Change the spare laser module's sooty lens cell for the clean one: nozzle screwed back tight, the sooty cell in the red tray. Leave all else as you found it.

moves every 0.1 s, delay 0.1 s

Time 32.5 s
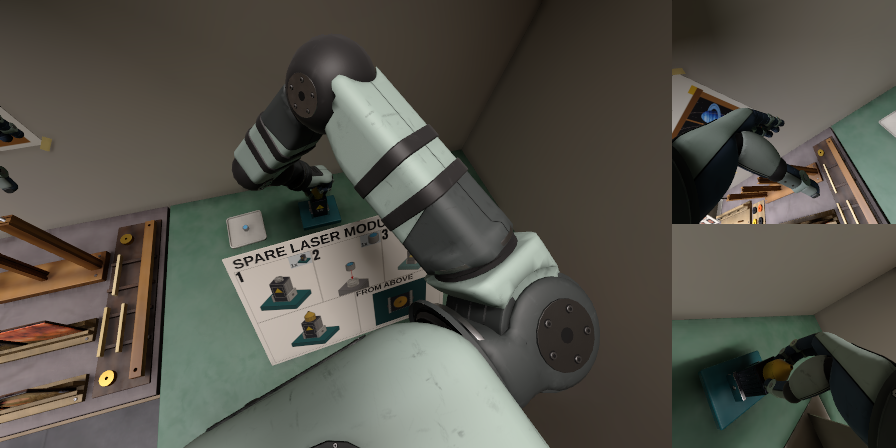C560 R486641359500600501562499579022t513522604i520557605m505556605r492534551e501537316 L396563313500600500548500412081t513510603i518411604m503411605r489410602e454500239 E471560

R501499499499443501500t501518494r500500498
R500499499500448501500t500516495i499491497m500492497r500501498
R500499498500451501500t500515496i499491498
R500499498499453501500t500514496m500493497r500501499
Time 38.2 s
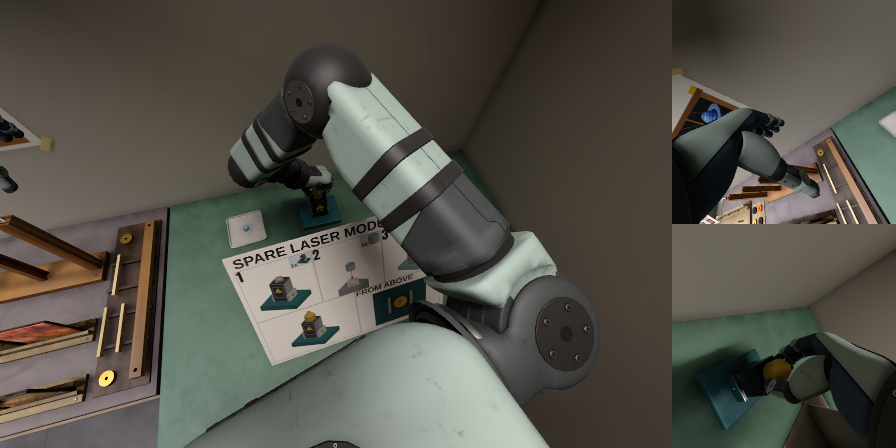C560 R486641358500600500570500572022t513522604i521557605m505556605r492534550e500538316 L396563313500600500548499412081t513510603i518411604m503411605r489410602e454500239 E471560

R500499500500442501500r500501498
R500499499500445501500
R500499499499450501500
R500499498499453501500t500518495r500501499
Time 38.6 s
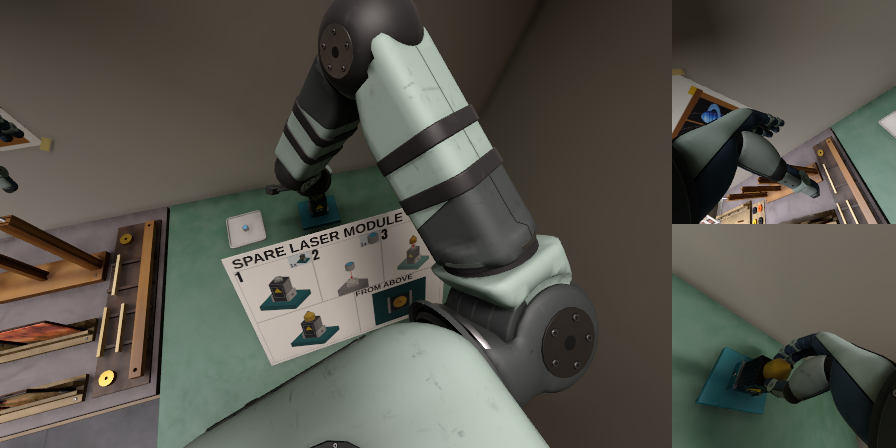C560 R486641359500600500494500600022t513522604i521557605m504556604r492535548e512530319 L396563313500600500548499412081t513510603i518411604m503411605r489410602e453500239 E471560

R500499498500454501500
R499498498500454501500
R499498498499451501500
R499499498499446501500t501515496i498491498m501493498r500500499
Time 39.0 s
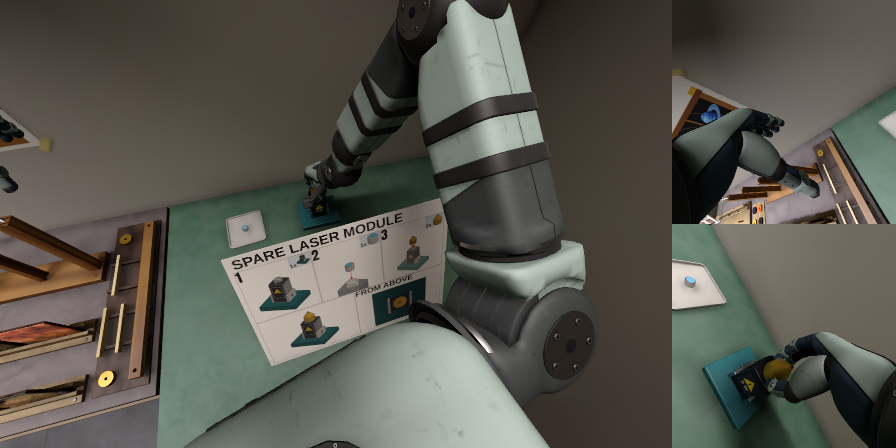C560 R486641359500600500433500574022t512523604i521557605m504557605r492536547e531530326 L396563313500600500548499412081t513510603i518411604m503411605r489410602e453500239 E471560

R499498498500443501500t502513496i498492498
R499498498500441501500t502512497m501494498
R499498498500441501500t502511497i498493498m500495498
R499498498500441501500
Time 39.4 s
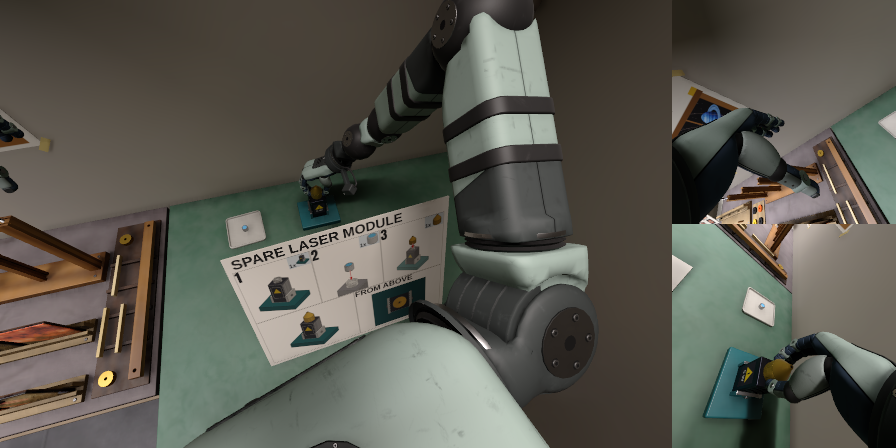C560 R486641359500600500400500499023t512522604i520557605m505557605r492536547e534538331 L396563313500600500548499412081t513510603i518411604m503411605r489410602e453500239 E471560

R499498498500442501500t501513497m500495498
R500498498499442501500t501517495i499491498m500493498
R500498498499455500500t500519494i499490497m500492497
R501498498500478500500
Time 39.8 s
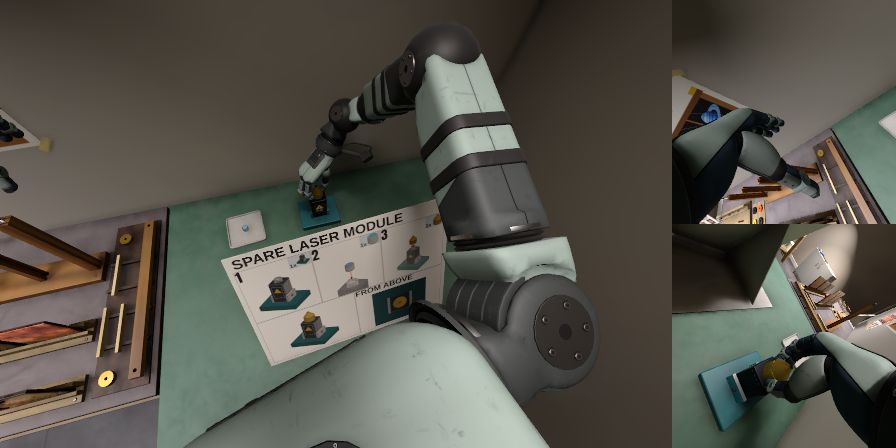C560 R486641359500600499434499424023t513522604i520558605m505556605r492536547e528552334 L396563313500600500548500412081t513510603i518411604m503411605r489410602e454500239 E471560

R501498498
Rt500517495
hold
R500498499500503500500t501509498i499495499m500496499
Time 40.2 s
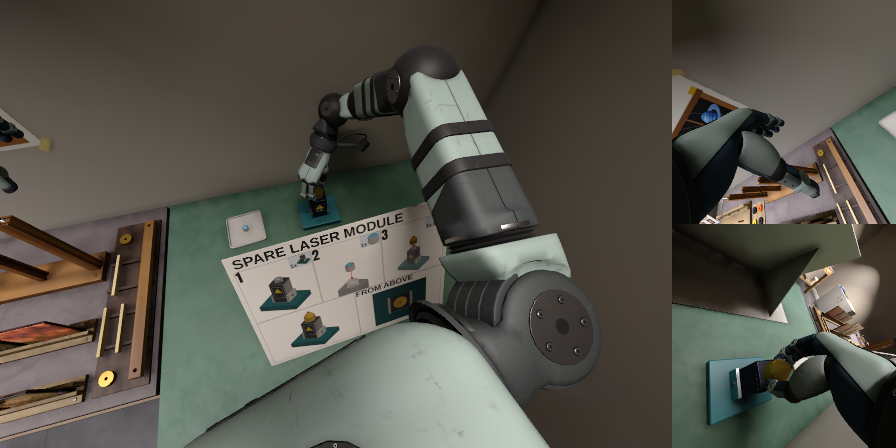C560 R486641359500600499443499418022t512522604i520557605m505556605r492536547e527553335 L396563313500600500548499412081t513510603i518411604m503411605r489410602e454500239 E471560

R500498498500508500500t501500500i500501500m500499500
R500498498500521499500m500501500
R500499498500539499500t501500500i500501500
R501499498500552499500t501500500i500501500m500501500e519469493
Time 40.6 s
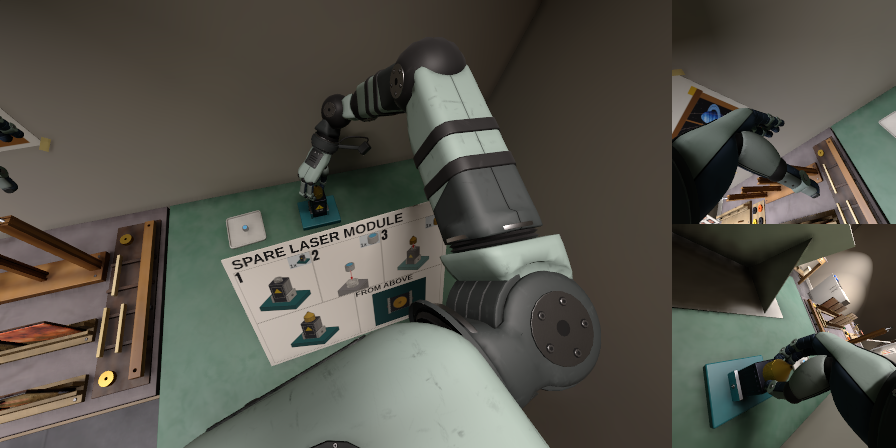C560 R486641359500600499426500433026t512520604i520559605m505558605r492536547e530547333 L396563313500600499548499412081t513510603i518411604m503411605r489410602e454500239 E471560

R501499497501556500500t501500500m500501500
R500499497501556499500t501496500i500505500m500505500
R500499498500556499500t501495500i500504500m500505500r500499504
R500499499500556499500t500496500m500504500r500499505
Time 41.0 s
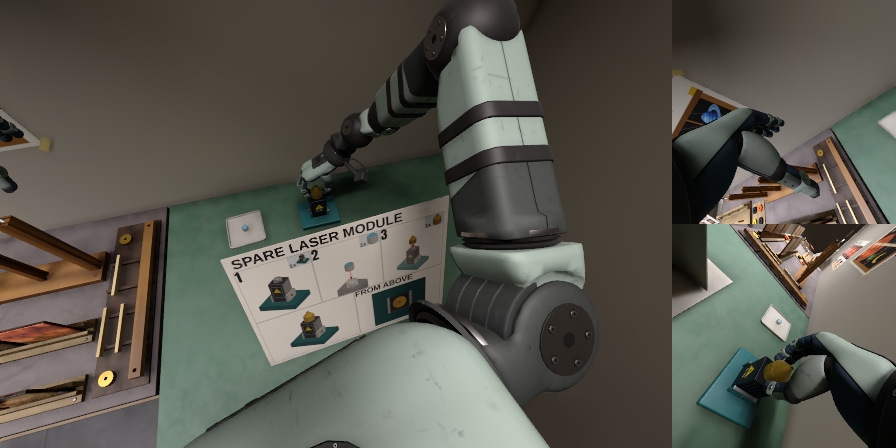C560 R486641359500600499400500509031t513518605i520562605m505561605r492536547e535534329 L396563313500600500548500412081t513510603i518411604m503411605r489410602e453500239 E471560

R500499499501554499500r500500506
R500499499501552499500r500499505
R500499499501549499500r500499504
R499499499501546499500e458498486
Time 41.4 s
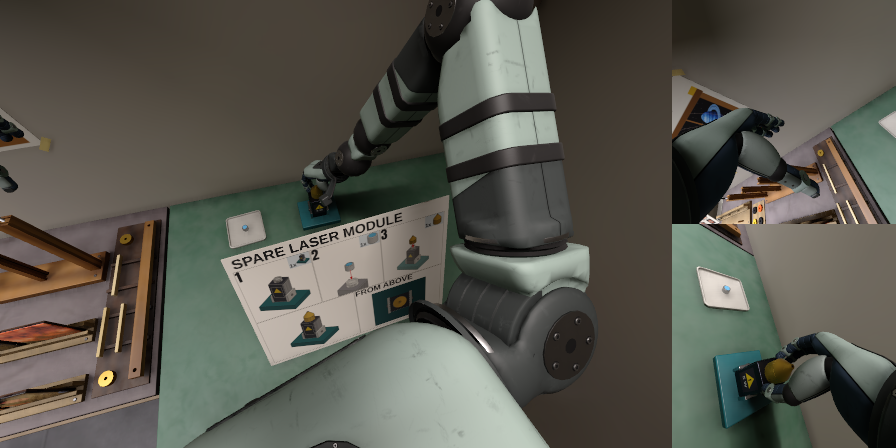C560 R486641358500600499437501577036t513515605i520563605m505564605r492534554e526528324 L396563313500600499548499412081t513510603i518411604m503411605r489410602e453500239 E471560

R499500499501546499500
R499500499501547499500
R499500500501549499500
R500500500501553499500
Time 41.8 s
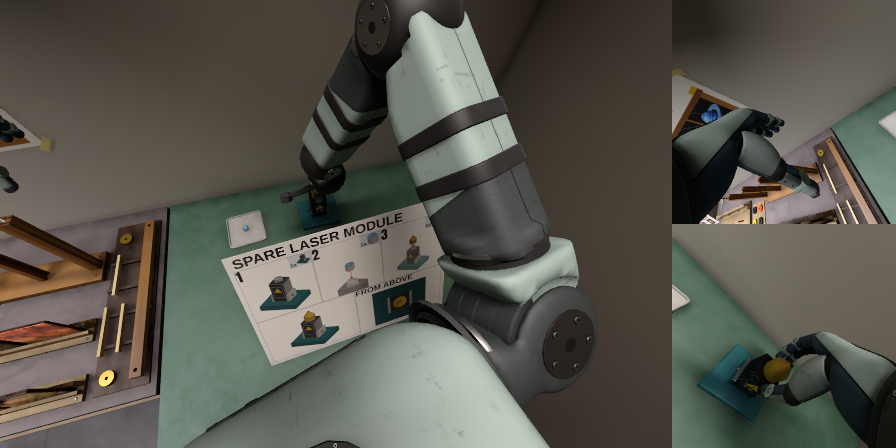C560 R486641358499600500500500600036t512515605i520563605m505564605r492534555e508531318 L396564313500600500548500412081t513510603i518411604m503411605r489410602e454500239 E471560

R500500499501556499500
R499500499501558499500
R499500499500557499500
R500500498500557499500
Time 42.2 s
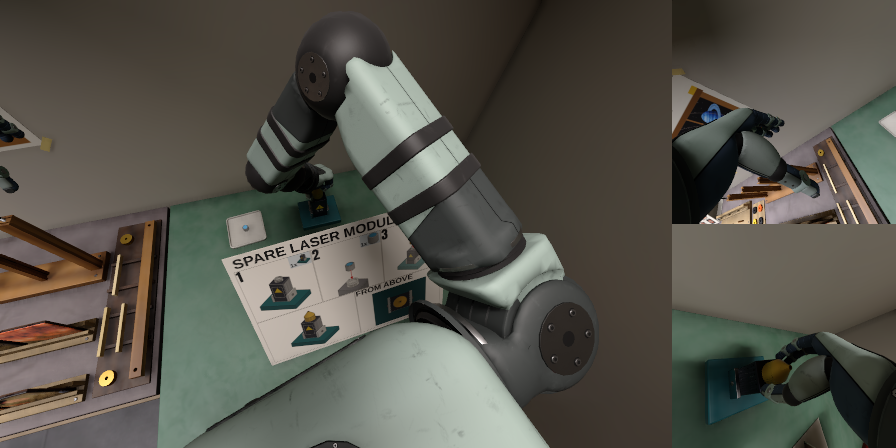C560 R486641359500600501574499568036t512515605i520563605m505564605r492534555e498542316 L396564313500600500548500412081t513510603i518411604m503411605r489410602e454500239 E471560

R500500498500544500500
R500500498500521500500
hold
R502499498500500500500
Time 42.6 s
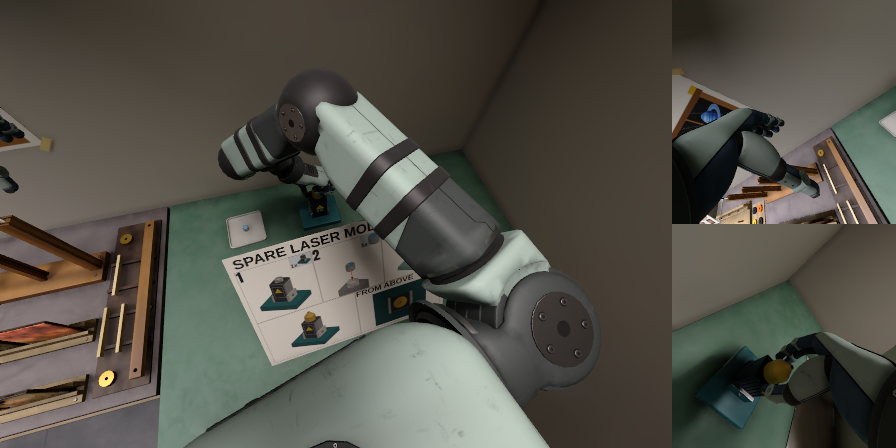C560 R486641358501600501597499523036t512515605i520563605m505564605r492534555e494550316 L396564313500600500548499412081t513510603i518411604m503411605r489410602e454500239 E471560

hold
hold
Rt500504500i500497500m500497500
Rt500506500i500495500m500495500
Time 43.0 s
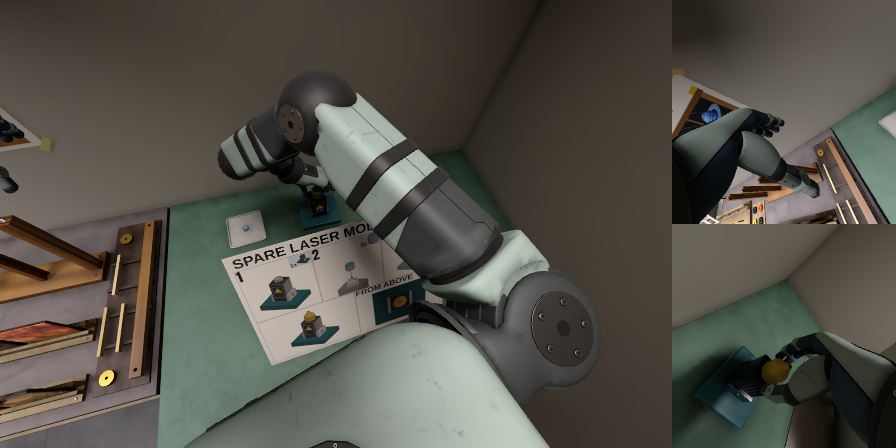C560 R486641358500600501597499523036t512515605i520563605m505564605r492534555e494550316 L396563313500600500548500412081t513510603i518411604m503411605r489410602e454500239 E471560

hold
R501499499t500505500i500496500m500495500
Rt500505499i499498500m500498500
Rt501512497i499495499m500496498r500500498
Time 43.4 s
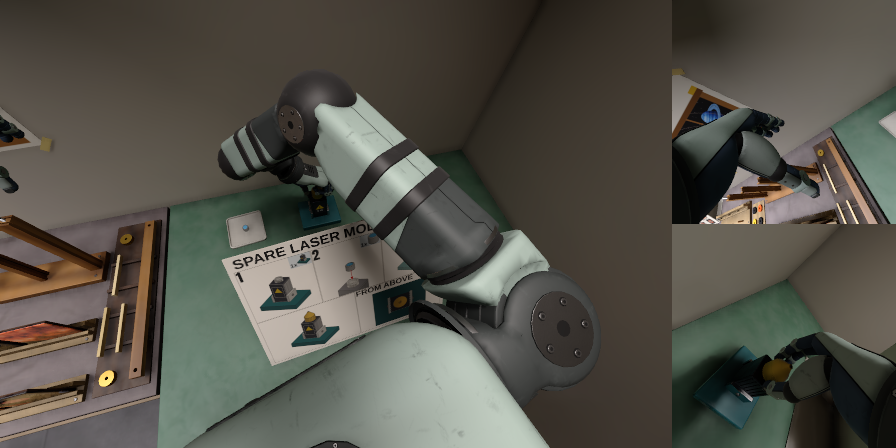C560 R486641358500600501597499523026t513520605i520559605m505558605r492534555e494550316 L396564313500600500548499412081t513510603i518411604m503411605r489410602e454500239 E471560

Rt502519494i499491498m500493497
Ri499490497m500492497r500500497
R502499500500487500500t502519494i499489497m500491497
R502499500500464500500r500500498
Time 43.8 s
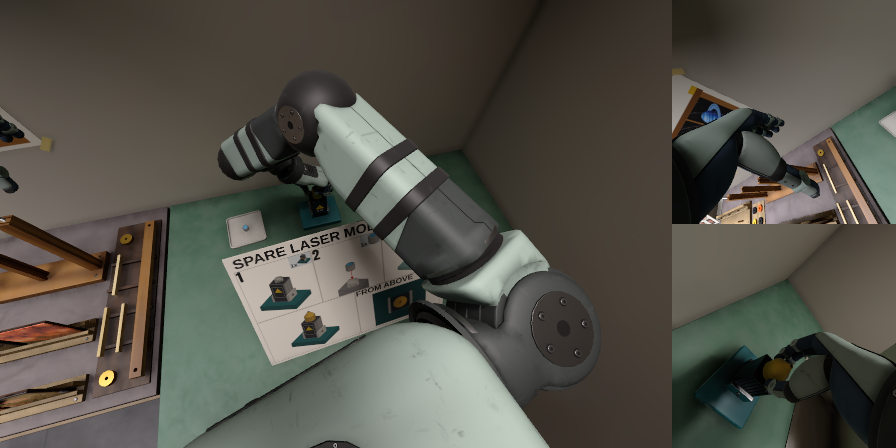C560 R486641358501600500597499526022t512522604i520558605m505557604r492534553e495549316 L396564313500600500548499412081t513510603i518411604m503411605r489410602e454500239 E471560

R502498500500448501500r500500498
R502499500499443501500r500500498
R501499500499443501500
R500499500500442501500r500500498
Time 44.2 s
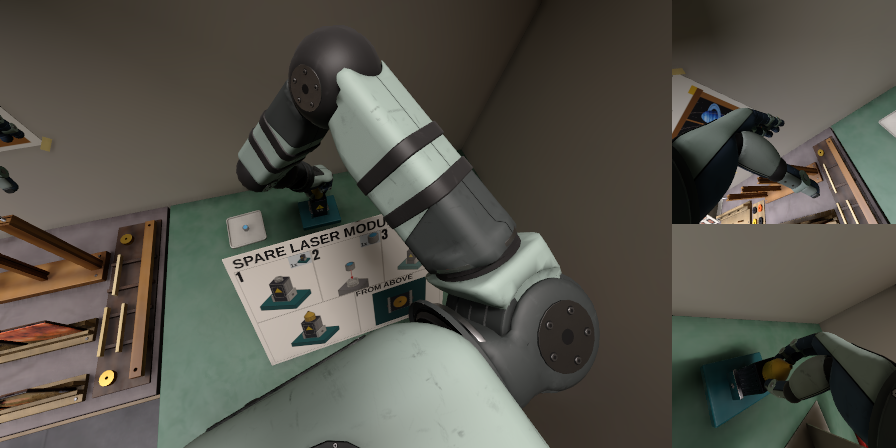C560 R486641359501600500553500585022t513522604i520557605m505556604r492534550e502535316 L396563313500600500548500412081t513510603i518411604m503411605r489410602e454500239 E471560

R500499500500445501500
R500499499500450501500t502518495i498491498m500493498r500501498
R499499499499453501500t502517495
R499499498499454501500t502516495m500494498
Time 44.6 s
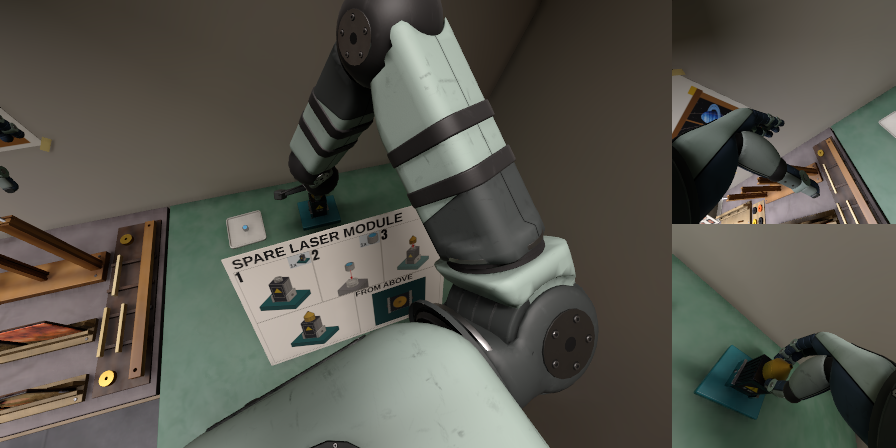C560 R486641359500600500478500597022t513522604i520558605m505556605r492535548e517529321 L396563313500600500548499412081t513510603i518411604m503411605r489410602e453500239 E471560

R499499498500454501500t501514496i499491498r500501499
R498499498499450501500t501513496i499492498m500495498
R498499498499446501500m500494498
R498499498500443502500t502514496i499491498
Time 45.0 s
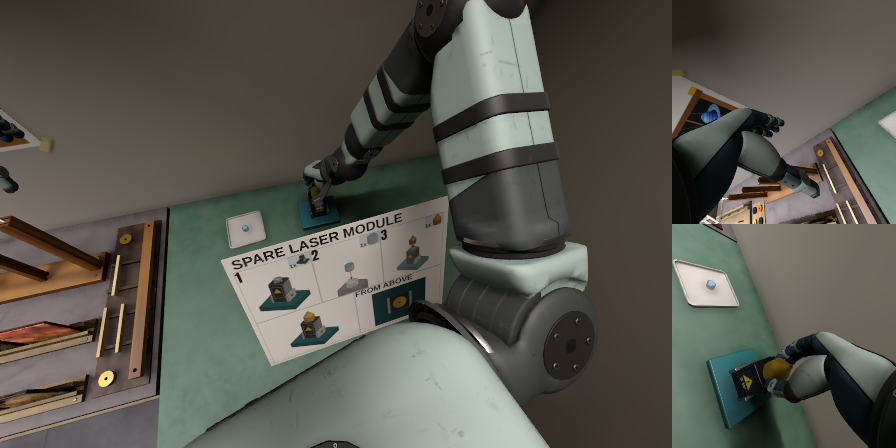C560 R486641359500600499420501559023t512522604i519558605m505557605r492536547e533531327 L396563313500600500548499412081t513510603i518411604m503411605r489410602e453500239 E471560

R498498498500442502500t502517495i499490497m500493498
R498498498500441501500t502519494
R498499498500441501500i499490497
R499498498500441501500
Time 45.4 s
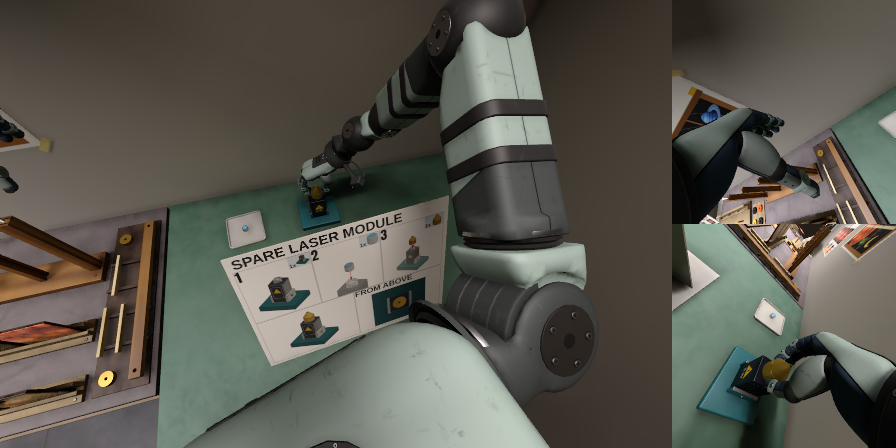C560 R486641359500600500402500478022t513522604i519557605m505556605r492536547e533541332 L396563313500600500548500412081t513510603i518411604m503411605r489410602e453500239 E471560

R499498498500442500500
R500499499500455500500
R501499499500478500500
hold
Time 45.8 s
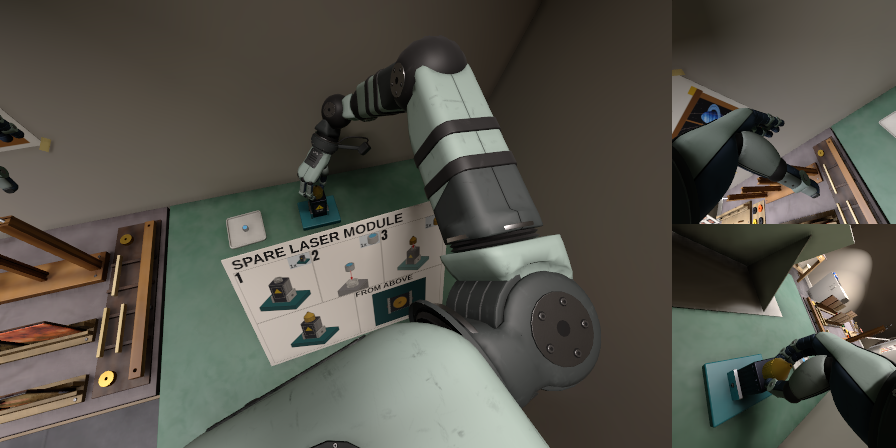C560 R486641359500600500442500418022t513523604i520558605m505556605r492536547e527553335 L396564313500600500548499412081t513510603i518411604m503411605r489410602e454500239 E471560

hold
hold
R501499498500505500500t500509498i500494499m500496499
R501499498500513500500t501500500i500499500m500499500
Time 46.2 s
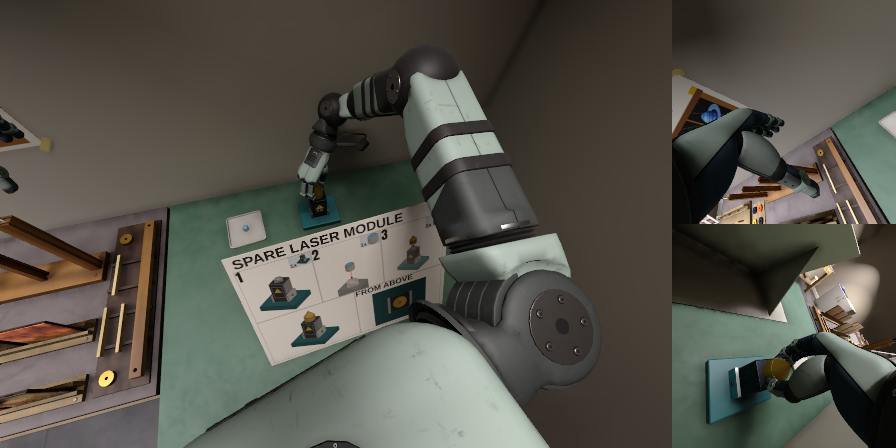C560 R486641359500600500443500418022t513523604i520558605m505557605r492536547e527553335 L396563313500600500548500412081t513510603i518411604m503411605r489410602e454500239 E471560

R500498498500530499500t500499500i500501500m500501500
R500499498500547499500
R501499497500555500500t501500500i500501500m500501500e520468492
R501499497500556500500t501500500i500502500m500502500
